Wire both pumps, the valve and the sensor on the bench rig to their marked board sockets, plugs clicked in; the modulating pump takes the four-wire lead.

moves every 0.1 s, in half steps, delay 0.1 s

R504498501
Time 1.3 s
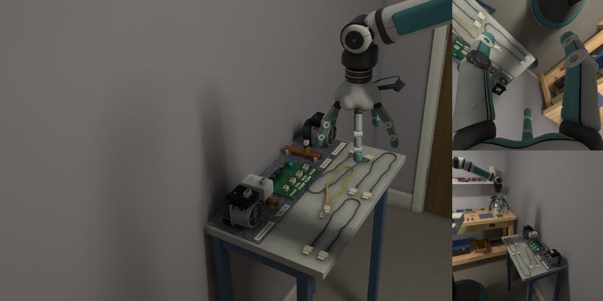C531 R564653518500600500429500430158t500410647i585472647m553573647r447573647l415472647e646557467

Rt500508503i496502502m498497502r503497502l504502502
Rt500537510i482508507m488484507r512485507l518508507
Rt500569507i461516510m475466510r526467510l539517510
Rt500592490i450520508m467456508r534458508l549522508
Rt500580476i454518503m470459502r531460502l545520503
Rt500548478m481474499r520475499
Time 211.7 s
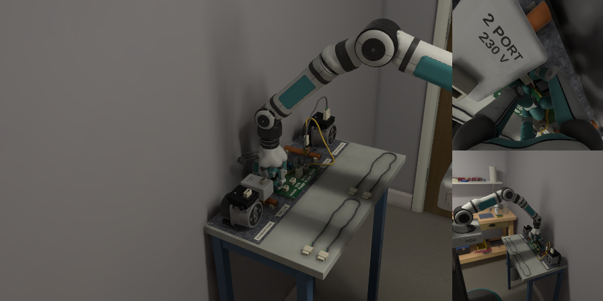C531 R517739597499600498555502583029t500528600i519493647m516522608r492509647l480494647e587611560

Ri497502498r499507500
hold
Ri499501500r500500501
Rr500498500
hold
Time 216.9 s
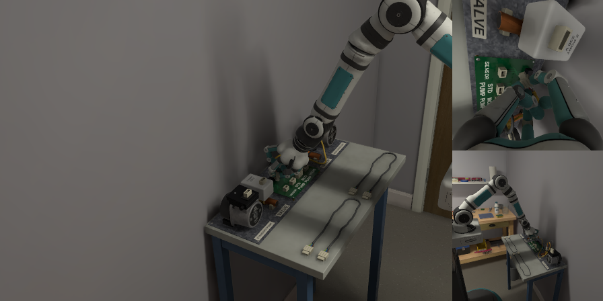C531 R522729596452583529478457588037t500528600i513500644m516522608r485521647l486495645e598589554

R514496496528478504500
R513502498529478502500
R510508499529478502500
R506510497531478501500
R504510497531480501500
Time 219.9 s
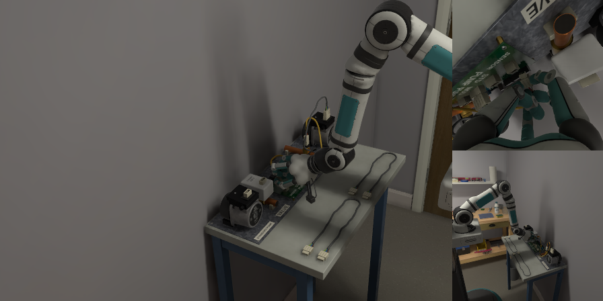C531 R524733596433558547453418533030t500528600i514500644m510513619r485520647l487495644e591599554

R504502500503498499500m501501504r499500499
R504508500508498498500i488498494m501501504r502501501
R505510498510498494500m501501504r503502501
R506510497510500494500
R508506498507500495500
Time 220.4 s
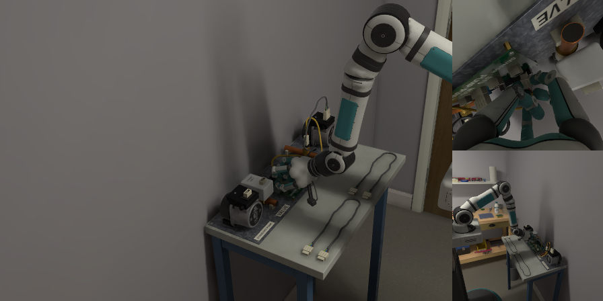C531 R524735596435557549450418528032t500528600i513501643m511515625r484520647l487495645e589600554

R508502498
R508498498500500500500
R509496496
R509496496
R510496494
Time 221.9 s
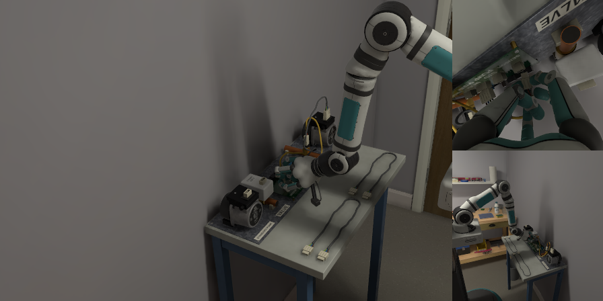C531 R527733594435557551449418527032t500528600i513501643m511515626r485521647l486496645e590599552

R504492500
R504494500
hold
hold
hold
Rm496495501r502500501
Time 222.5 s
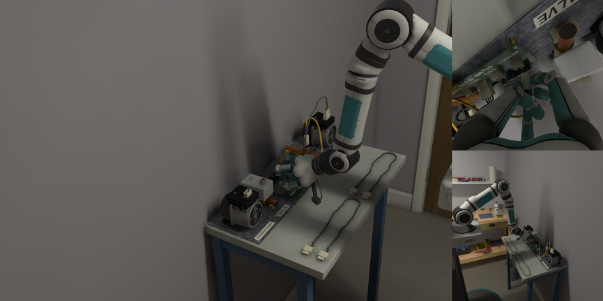C531 R527732594435557551449418527032t500528600i513501643m511515626r485521647l486495645e591597552

Rm500500504r502499501
Rr503499501
Rm503504505r504498500
Rm502504505r504498499
Rm502503504r503498497
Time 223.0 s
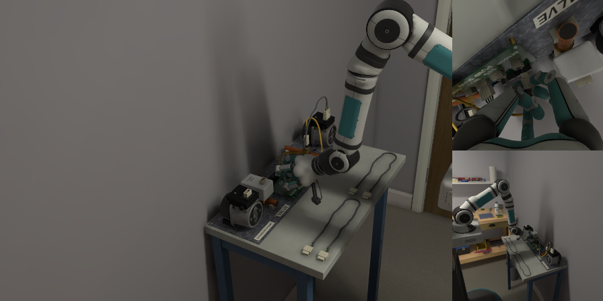C531 R527732594435557551449418527031t500528600i513501643m511515631r486520648l486495645e591597552

Rm502503504r501501498
hold
hold
R509502496
R516504493499500497500
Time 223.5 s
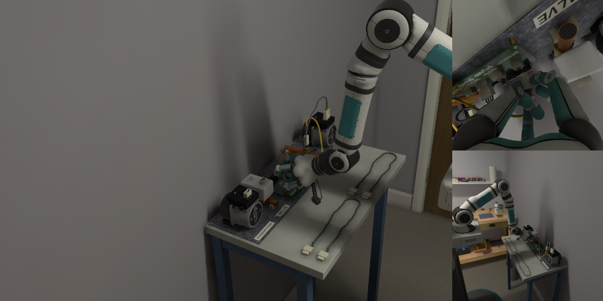C531 R527732594435557551449418527034t500528600i513501643m513519635r486521647l486496645e591597552

R514504492
R507504495501498498500
R504506497501498498500
R502504501
R501502503
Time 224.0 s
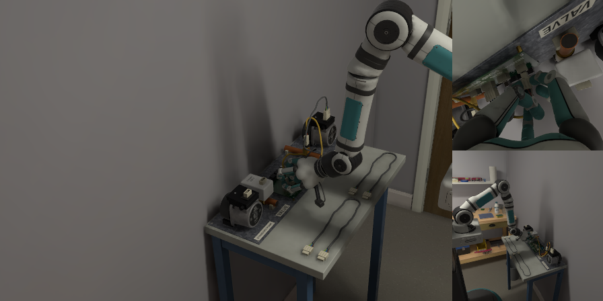C531 R529734592436558550447419526034t500528600i513501643m513519635r486521647l486496645e590598552

R501500507
R501500507
R501500507
R503500504503500502500m502502504r499499501
R503502499510500503500r498499501
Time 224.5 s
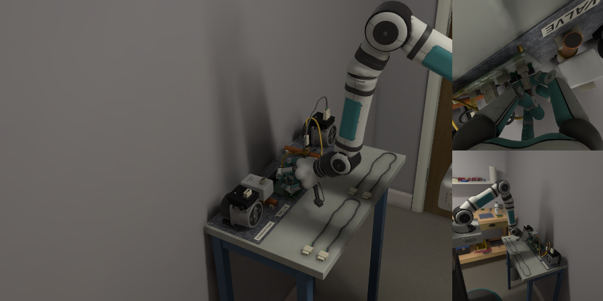C531 R529734593436558550447419526035t500528600i513501643m513519635r486521647l486496644e590599552

R505506496516498504500m502502504r498498501
R505506491519498504500m502503503
R506506490512498502500i489496495m502503503r501498500
R507506492503500502500i489495495m502503503r502500499
R506504494494500503500
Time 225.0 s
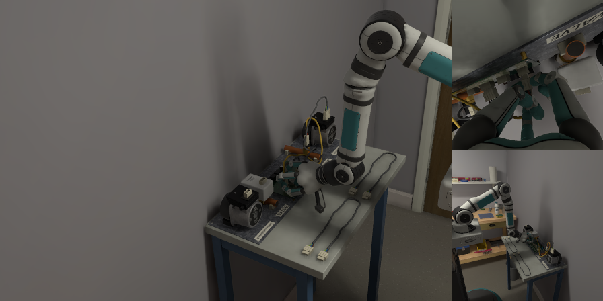C531 R529735592434550556449415516038t500528600i512502643m517523641r484519648l485497645e586603551

R505504496491500504500
R505504498494500503500
hold
R503502499
hold
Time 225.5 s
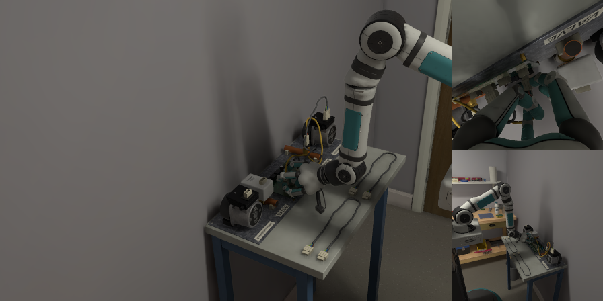C531 R529736592432550554452414520039t500528600i512502642m518524643r485520647l485499645e587604552

hold
R502500497494500503500
R502500497490500506500
R503500499491498509500
R503500499493498508500
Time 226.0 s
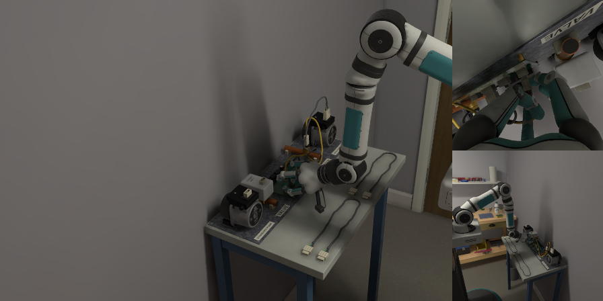C531 R529736592431550552455414523039t500528600i512501642m518524643r486520647l484499645e587603552

hold
R502500497497500501500
hold
hold
Rm496495501r504494500
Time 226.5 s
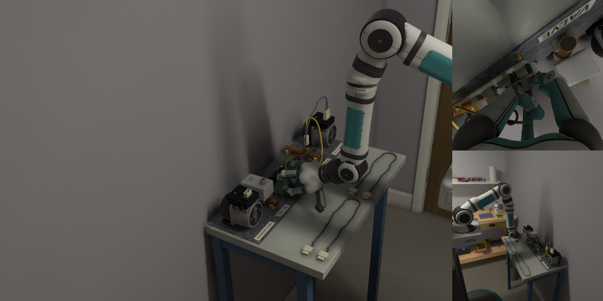C531 R529735592430550551457413526039t500528600i512501643m518524643r486520647l484499645e587604554

hold
Rm496495501
Rm496495501r503494500
Rm496495501r503494500
Rm496495500
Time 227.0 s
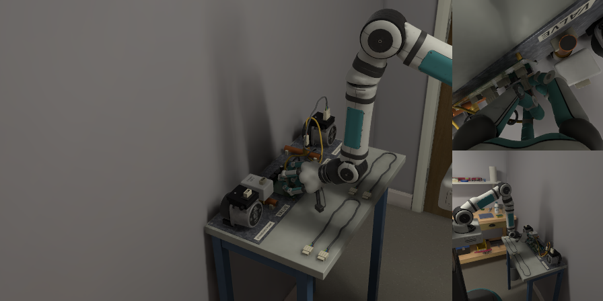C531 R529735592430550551457413525033t500528600i512500643m513518645r487518649l484498645e587604554

Rm496495500r502493500
hold
Rm496495500
Rm496494500
hold
Rm496495500r503495498
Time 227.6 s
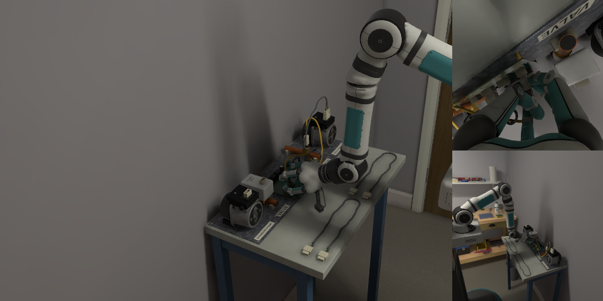C531 R529735592429549551457413525029t500528600i511500643m511514647r487517652l484498645e587603554

Rt500496508m495495499
Rt500487524m495496499
Rt500485526m494496499
Rt500483525i491498495m493495498
Rt500486516
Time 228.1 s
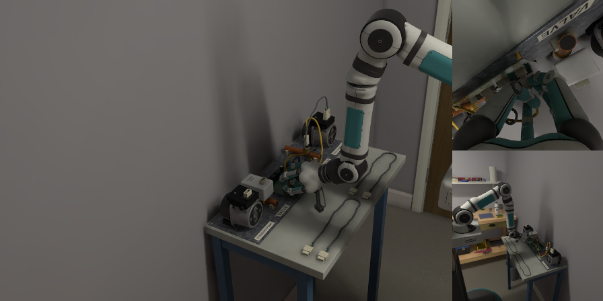C531 R529735592429549551457413525021t500518620i511499643m510513649r487517652l484498645e587603554

Rt500490511
Rt500491509r504495498
Rt500487511r505494497
hold
hold
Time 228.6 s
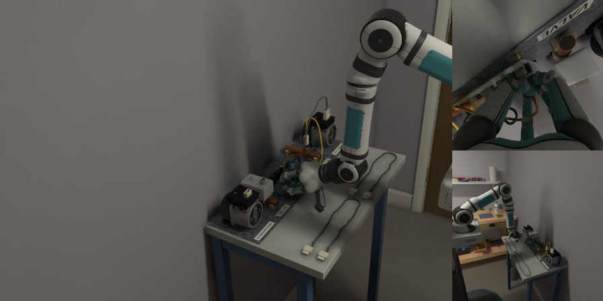C531 R529735592429549551457413525015t500509632i511499643m510512650r486517652l483497645e587603554

R505510498t500496501
R505514498t500490504
R506518497
R506520497t500490504
R507522495t500491503i492497496m494494496r505492496l514500493
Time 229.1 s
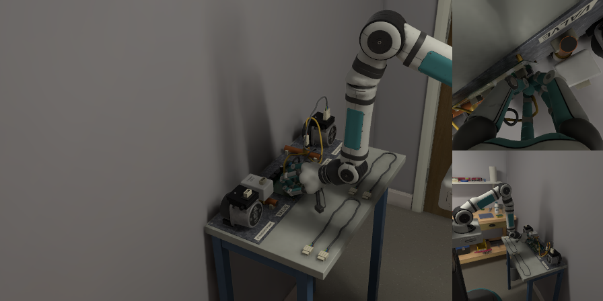C531 R529736592429549551458413525013t500505631i511500642m509513650r486518652l483498645e587605554

R506522497t500496501r506490496
hold
R505514498
R503508499
R503500499
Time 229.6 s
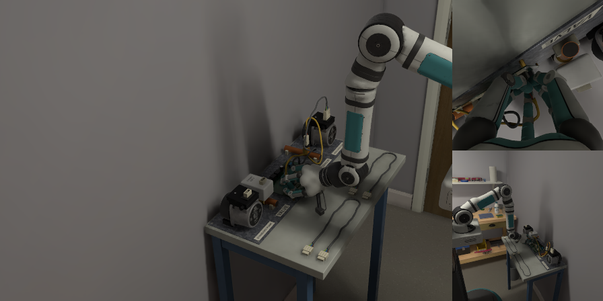C531 R529738591429549551458413525011t500501632i511500642m510513650r487520652l483501645e586606554

R503496499
R502494501
Rt500509501
Rt500508503m493496497l514500493
hold
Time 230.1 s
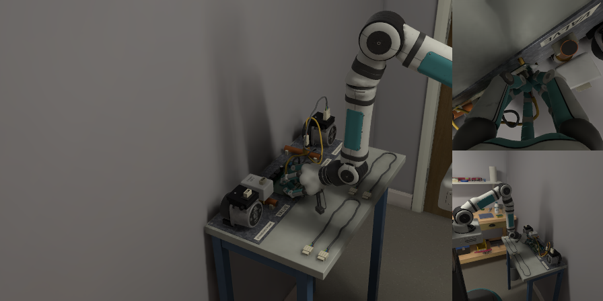C531 R529737591430550550457413525009t500500633i511498643m510512650r487519652l483499645e587605554

Rt500507502m494496497r505487495l514499493
Rt500506501i508497504m504505500r494508501l495498500
Rt500504503i510497504m503506500r495504500l494497500
Rt500502499i510497504m503506500r493503500l494498500
Rt500493503i507498502m503506500r494504499l492497501
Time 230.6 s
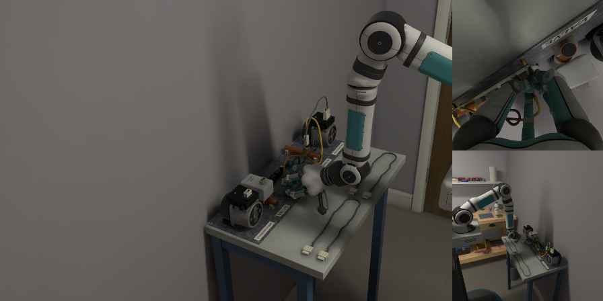C531 R531737590430551550456414526023t500508638i514495645m512515650r484526654l483498644e587605554

Rt500489505m504505500r496505499l495498501
Rt500489505m504505500r497506499
Rt500489504m504505499r500503499
Rt500489504m504506500r501500499l500500501
Rt500489504m504505500r501499499
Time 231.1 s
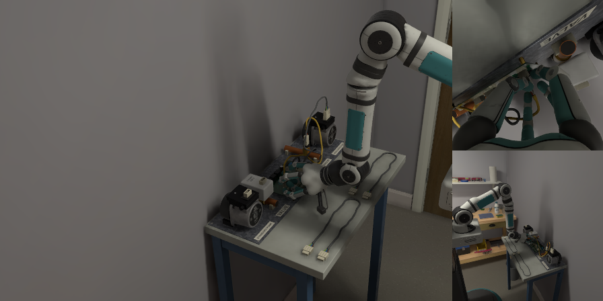C531 R530736591430550550457413526030t500503638i521493647m517522650r478532653l476495645e587604554

Rt500492502
R498500503t500498499
Rt500501498
hold
R504496500
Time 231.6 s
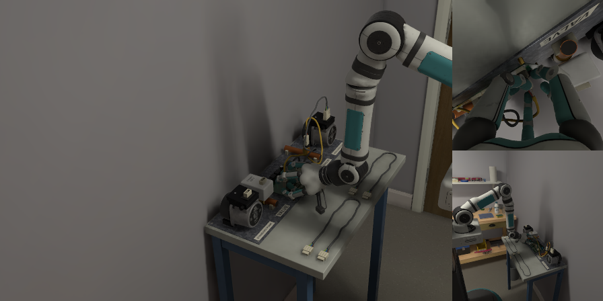C531 R530737591430550550457414526033t500498636i521493647m521527650r479531652l476495646e587605554

R518492489
R536490477498500499500m500501499r499500499
R548486467491500492500m501501498r497503498l500499500
R546480466483502486500m501502498r495505499l501498500
R536478472484502484500m501502498r496505498
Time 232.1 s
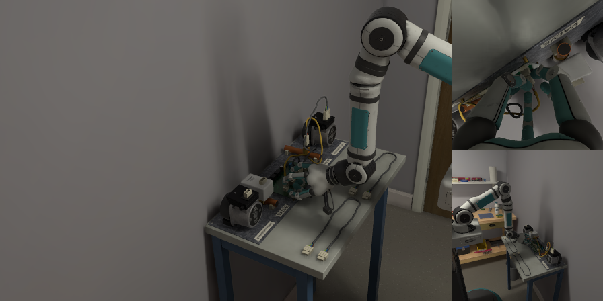C531 R536735587431553549455415528032t500499635i521493647m521528649r479531651l476495646e589600552

R527480481487502486500r498502498
R514488492
R505496498497500498500r501498498
Rl500499501
hold
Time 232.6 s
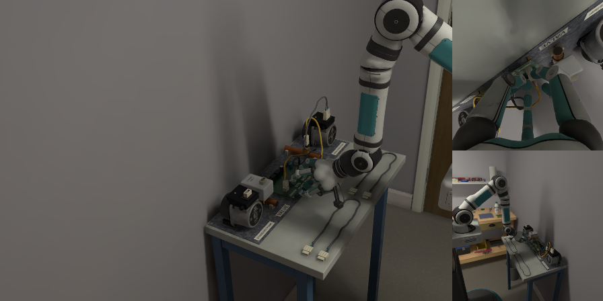C531 R542732582437564544447423537036t500499635i521493647m522529647r476534648l477493646e594591549

Rr500500499
hold
Rt500501509i500500481m494493478r507490478l502501480
Rt500501511i503499465m493491462r508488465l499500464
Ri503499464m496495465r507490468l499500466
Rt500502502i507497479m500499483r501498482l494498479
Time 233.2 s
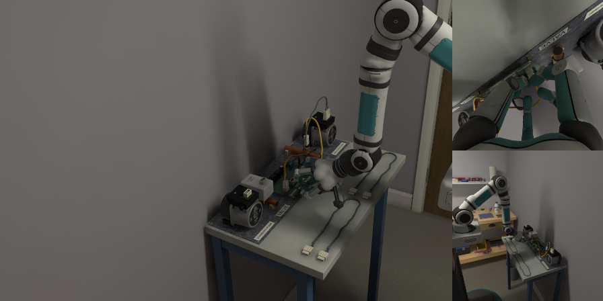C531 R542732582437564544447423537018t500500645i519494623m514520621r485521622l481494622e594591549

Rt500500501i504499492m502503497r499502495
Rt500501500i504499498m501501498r499502496l496499497
Rt500499501m501501497r499501496
hold
hold
Rt500512489i494502502l506502502
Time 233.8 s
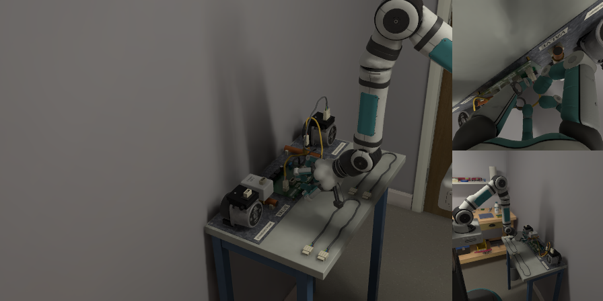C531 R542732582437564544447423537020t500500647i526492608m516522608r484522608l474492608e594591549

Rt500517486i494502502
Rt500516485
Rt500513484i494502502l506502502
Rt500509485i494502501l506502501
Rt500507486i494502501l506502501
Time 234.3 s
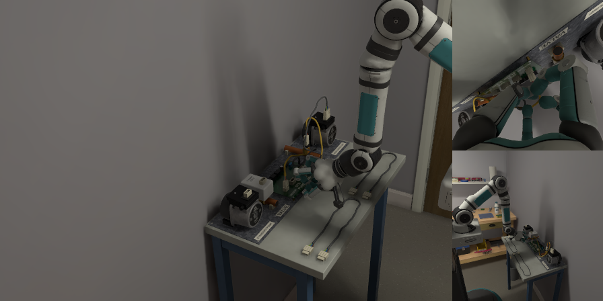C531 R542732582437564544447423537033t500520627i519494611m516522608r484522608l481494611e594591549

Rt500505486i494502501l506502501
Rt500504486i494502501l506502501
Rt500503485i494502501l506502501
Rt500502488i494502501l506501501
Ri494501501l506501501
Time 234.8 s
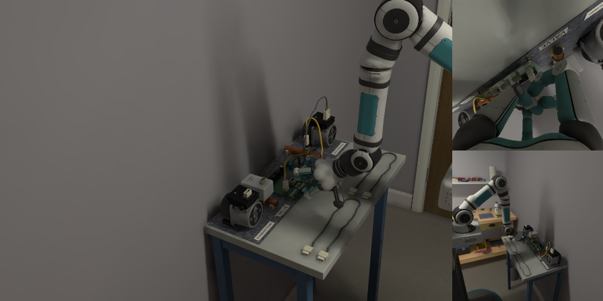C531 R542732582437564544447423537038t500528604i512497614m516522608r484522608l488497614e594591549

Ri496501502l504501502
R502498497i497500503l503501503
R505494480498502499500i499500503l501500503
R505492462492506498500i499500504l501500504
R506492453484514496500i500499504l500500504
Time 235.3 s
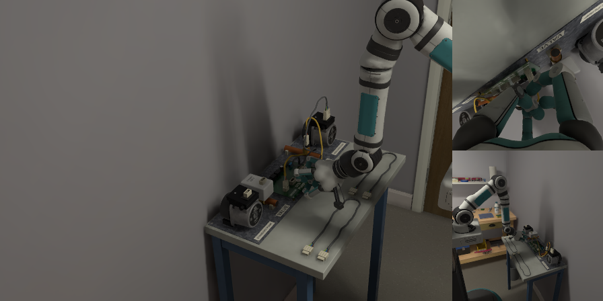C531 R542731579438565544447424539039t500528600i509498619m516522608r484522608l491497619e594590547

R507494456476520493500i500499504l500500504
R505492459473524494500i501499504l499500504
R505492459472524493500i501500504l499499504
R504492461472524493500i502500504l498499504
R504492463472524496500i502500504l498499504
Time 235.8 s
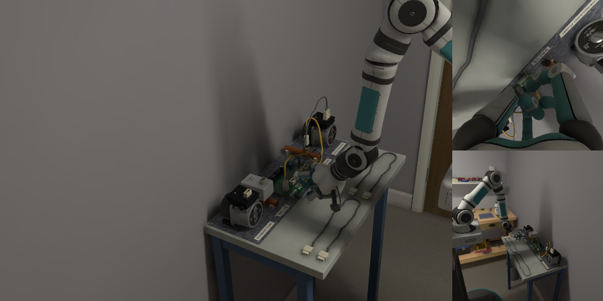C531 R543730567450578538454439564039t500528600i510497626m516522608r484522608l490497626e597583537

R506492464472524496500i502499504l498500504
R505494466472524496500i502499504l498500504
R504494468472524496500i502499504l498499504
R506494469472524496500i502499504l498499504
R504492468471524498500i502499504l498499504
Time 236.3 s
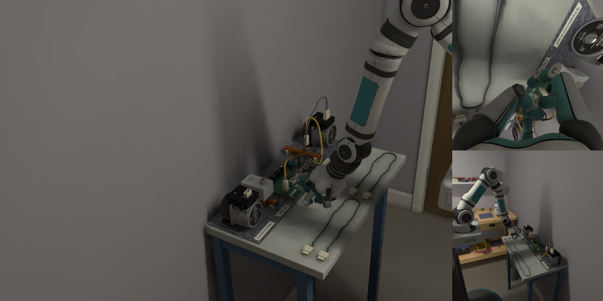C531 R544729557461588527470460587039t500528600i513496632m516522608r484522608l487496632e601578533

R503494470471524498500i502499504l498499504
R505494471472524496500i502499504l498499504
R504494472472524496500i503499504l497499504
R507496472471524498500i503499504l497499504
R506496473471524498500i503499504l497499504
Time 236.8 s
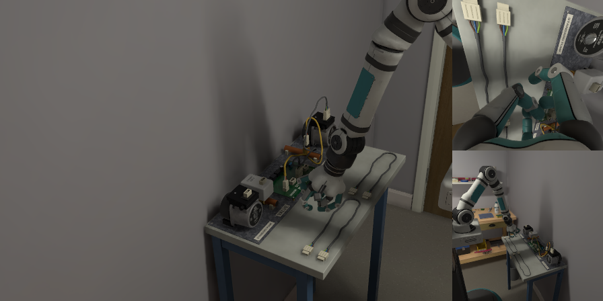C531 R545728548468594511491485599039t500528600i516494638m516522608r484522608l484494638e604576532

R504494472472524496500i503499504l497499504
R506494473472524496500i504499504l496499504
R505494475472524496500i504499504l496499504
R505494475472524496500i504499503l496499503
R506496473471524495500i504499503l496499503
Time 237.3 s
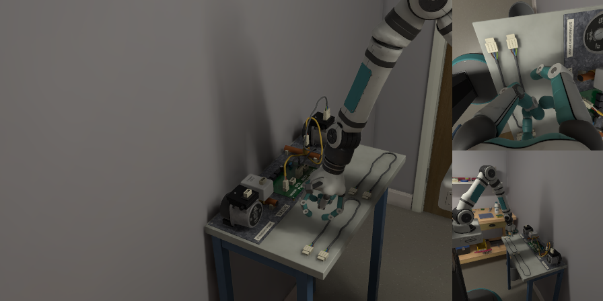C531 R545727540472596493515511598039t500528600i522493644m516522608r484522608l478493644e605575534

R506496473471522495500
R505496475471522495500
R505498475471522495500
R507500476472522496500
R507502476473522494500
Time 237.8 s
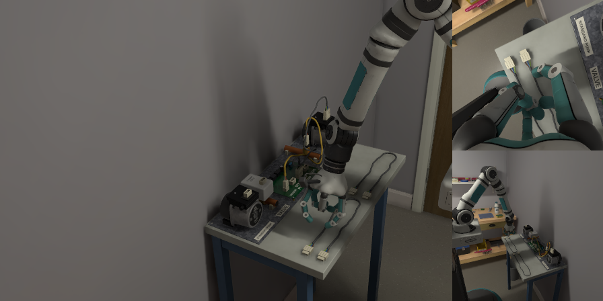C531 R546727532473593473536535586039t500528600i525492646m516522608r484522608l475492646e605576536

R505504475473522494500
R505510475476518493500
R506518481486510497500
R504524489
R504518493
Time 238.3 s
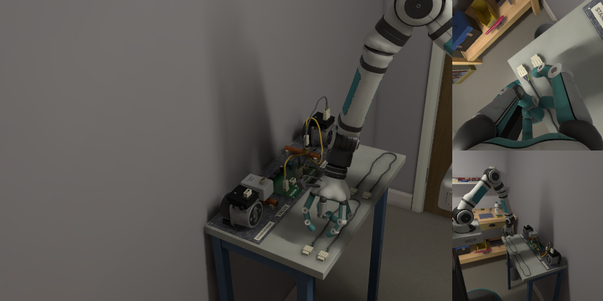C531 R547730525473588461551548572039t500528600i525492646m516522608r484522608l475492646e601580539

hold
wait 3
Ri498501500l502500500
hold
hold
hold
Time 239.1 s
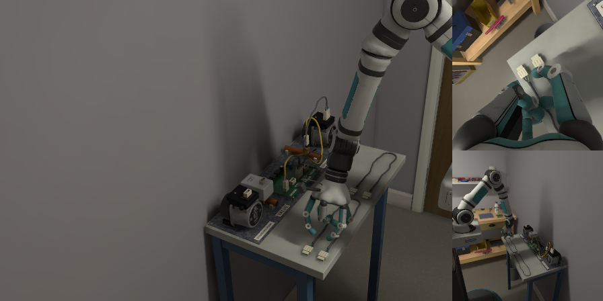C531 R547732525472588461550548572039t500528600i523493646m516522608r484522608l477492646e599582539

hold
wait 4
R505514487
R507532476497500501500
R506542473496500503500
R505544480
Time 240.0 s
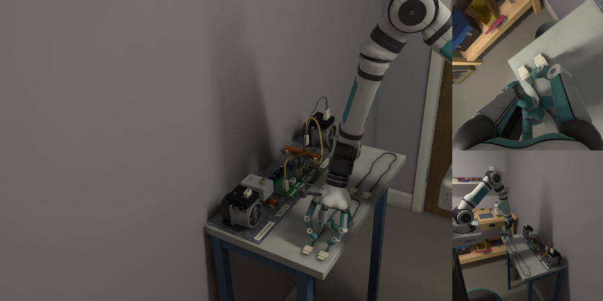C531 R547735522472587460550549572039t500528600i523493646m516522608r484522608l477492646e596584538

R504536489
R503524495
R501510498
R503502499
Ri501499501
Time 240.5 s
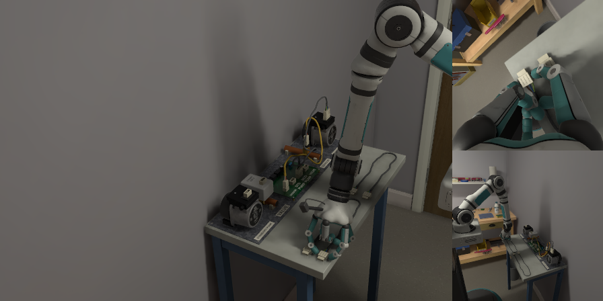C531 R547744519472587459550550571039t500528600i522493646m516522608r484522608l477492646e590591538

hold
R502498501i501500500
hold
Ri494502500l506503500
Ri490503497l510504496
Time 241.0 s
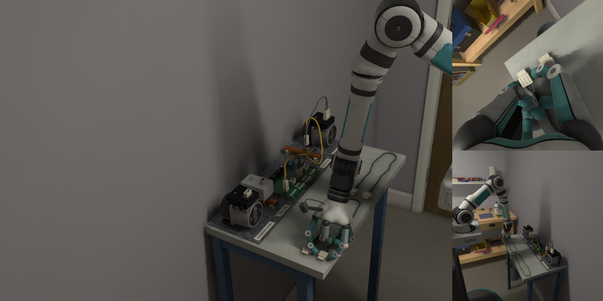C531 R547744519472587459550550571039t500528600i523493646m516522608r484522608l477492646e590591538

Ri487504493l513505493
Ri487504493l513504493
Ri487504493l513503492
Ri487502492l514501492
Ri486501492
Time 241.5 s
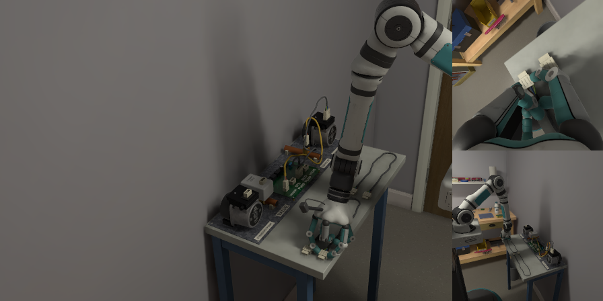C531 R547744519472587459550550571039t500528600i517497645m516522608r484522608l483497644e590591538

Rl513500493
hold
hold
R503478504506496501500
R501460510512490502500
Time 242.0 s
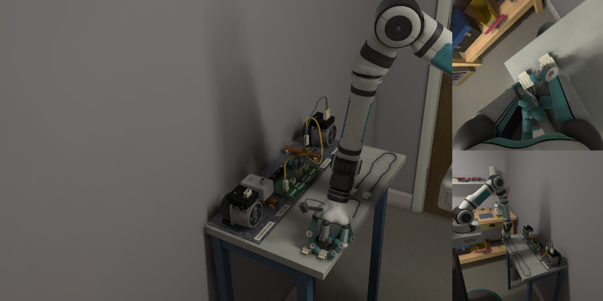C531 R548744519472587460550549571039t500528600i517497644m516522608r484522608l484497643e590591538

R501458519519484504500
R499466530525480505500
R499474538529476505500
R499482543532476504500
R498486545532478504500
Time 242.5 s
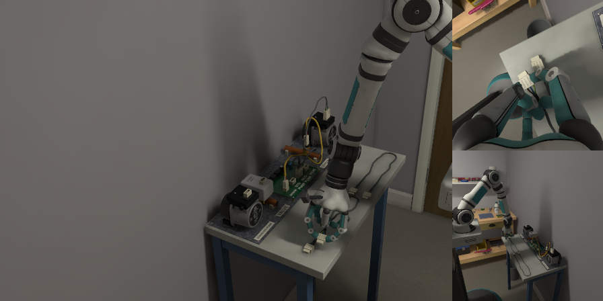C531 R547735527474593475533533588039t500528600i517497644m516522608r484522608l484497643e598582535

R500490546530478503500
R500492546530478503500
R499494547531478506500
R501494547531476506500
R503492548530478503500
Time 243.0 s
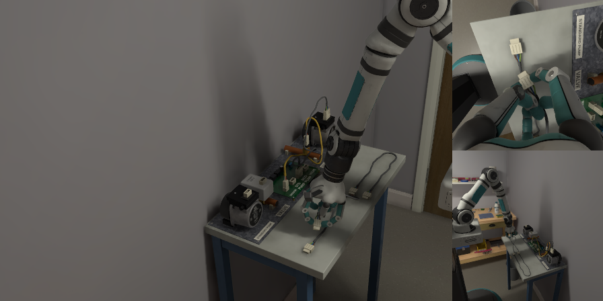C531 R546733540473596497512507599039t500528600i517497644m516522608r484522608l484497643e601579534

R500492548530478503500
R498494549531478506500
R500494548531476506500
R502494549530476508500
R501494551528476507500
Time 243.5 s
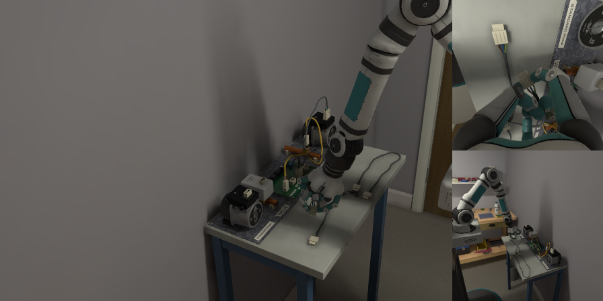C531 R545731554467593518491478597039t500528600i517497644m516522608r484522608l484496643e602578534

R499492555529476505500
R501492556529474505500
R501492556529474505500
R501494556528474504500
R499494555526474503500
